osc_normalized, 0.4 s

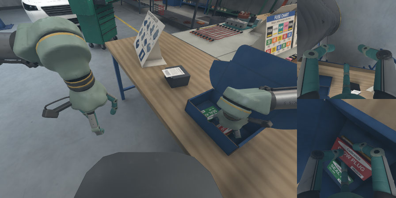R 391 -347 36, 25 -45 -86, -43 74 -51, 36, tips 0 -16 141, 30 9 145, -29 8 145. L 336 155 155, 2 -1 -100, 28 96 0, 67, tips 0 41 146, 36 -21 147, -37 -21 147. Base. Head 0 46. Camera 105 -1 489, 69 0 -72, 0 -100 0

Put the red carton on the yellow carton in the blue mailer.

[-0.001, 0.005, 0.006, 0.000, 0.000, 0.000, 0.04, 0.000, -0.127, 0.029, 0.061, 0.066, 0.007, -0.069, 0.072, 0.006, 0.154, 0.076, 0.106, -0.037, -0.149, -0.643, 0.38, 0.000, -0.050, -0.006, -0.057, 0.033, -0.012, 0.064, 0.035, -0.012, 0.000, 0.000, 0.000, 0.000, 0.000]
